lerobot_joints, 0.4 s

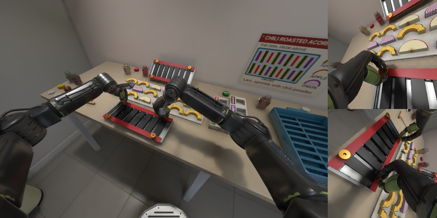R joints 66 15 -61 88 53 -85 -7, 529 -5 54, 10 -30 -95, 45 86 -22, 10, tips 14 36 124, 24 59 125, 6 62 125, -10 43 56, -22 41 51. L joints 76 39 -77 76 52 -62 45, 656 239 49, 3 1 -100, -100 -5 -3, 18, tips 15 -29 124, 23 -63 125, 6 -61 125, -10 -43 56, -22 -42 50. Torso joints 419. Base. Head 0 44. Camera 105 1 511, 72 0 -70, 0 -100 0
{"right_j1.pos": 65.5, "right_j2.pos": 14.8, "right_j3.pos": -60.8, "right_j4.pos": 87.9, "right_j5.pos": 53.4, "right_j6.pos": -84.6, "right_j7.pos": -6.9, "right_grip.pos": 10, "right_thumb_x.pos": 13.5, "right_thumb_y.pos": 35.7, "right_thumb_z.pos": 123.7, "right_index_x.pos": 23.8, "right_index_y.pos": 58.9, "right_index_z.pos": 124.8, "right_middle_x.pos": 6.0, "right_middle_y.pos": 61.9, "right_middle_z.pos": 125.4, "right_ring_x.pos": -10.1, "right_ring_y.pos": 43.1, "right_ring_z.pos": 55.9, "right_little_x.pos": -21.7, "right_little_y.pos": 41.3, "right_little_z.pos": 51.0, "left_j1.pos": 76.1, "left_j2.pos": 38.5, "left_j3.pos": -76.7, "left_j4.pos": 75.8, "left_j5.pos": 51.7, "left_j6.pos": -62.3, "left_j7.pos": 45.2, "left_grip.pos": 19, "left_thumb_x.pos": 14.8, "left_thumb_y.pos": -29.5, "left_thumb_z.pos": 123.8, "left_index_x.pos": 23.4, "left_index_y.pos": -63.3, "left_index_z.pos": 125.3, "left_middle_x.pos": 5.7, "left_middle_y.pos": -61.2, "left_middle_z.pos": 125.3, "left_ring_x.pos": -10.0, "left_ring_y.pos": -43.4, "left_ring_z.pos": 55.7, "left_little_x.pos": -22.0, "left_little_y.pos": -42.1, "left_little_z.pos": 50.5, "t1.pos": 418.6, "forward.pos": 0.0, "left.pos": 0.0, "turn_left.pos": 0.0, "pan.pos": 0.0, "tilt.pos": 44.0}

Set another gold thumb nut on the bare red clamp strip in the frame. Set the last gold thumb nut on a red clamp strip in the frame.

{"right_j1.pos": 65.4, "right_j2.pos": 15.1, "right_j3.pos": -60.5, "right_j4.pos": 87.9, "right_j5.pos": 53.9, "right_j6.pos": -84.5, "right_j7.pos": -7.2, "right_grip.pos": 27, "right_thumb_x.pos": 13.9, "right_thumb_y.pos": 24.9, "right_thumb_z.pos": 124.0, "right_index_x.pos": 24.0, "right_index_y.pos": 69.1, "right_index_z.pos": 125.4, "right_middle_x.pos": 6.0, "right_middle_y.pos": 71.9, "right_middle_z.pos": 125.6, "right_ring_x.pos": -10.2, "right_ring_y.pos": 42.3, "right_ring_z.pos": 57.3, "right_little_x.pos": -20.9, "right_little_y.pos": 40.4, "right_little_z.pos": 51.8, "left_j1.pos": 76.2, "left_j2.pos": 40.4, "left_j3.pos": -76.3, "left_j4.pos": 70.3, "left_j5.pos": 70.6, "left_j6.pos": -52.8, "left_j7.pos": 10.8, "left_grip.pos": 3, "left_thumb_x.pos": 15.5, "left_thumb_y.pos": -42.6, "left_thumb_z.pos": 120.3, "left_index_x.pos": 22.6, "left_index_y.pos": -55.5, "left_index_z.pos": 122.9, "left_middle_x.pos": 5.7, "left_middle_y.pos": -56.9, "left_middle_z.pos": 123.6, "left_ring_x.pos": -10.2, "left_ring_y.pos": -43.6, "left_ring_z.pos": 55.6, "left_little_x.pos": -21.6, "left_little_y.pos": -42.1, "left_little_z.pos": 50.4, "t1.pos": 418.3, "forward.pos": -0.1, "left.pos": -0.2, "turn_left.pos": 0.0, "pan.pos": 0.0, "tilt.pos": 44.0}
